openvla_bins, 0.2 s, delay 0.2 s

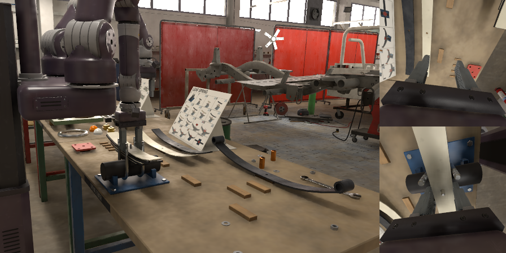R -202 68 1138, -2 98 20, -85 9 -51, 44. L -199 -140 1448, -2 98 20, -86 8 -51, 58. Base. Camera 425, 2 -98 -20

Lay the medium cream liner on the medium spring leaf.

128 128 128 128 128 128 93 128 128 128 128 128 128 157 128 128 128
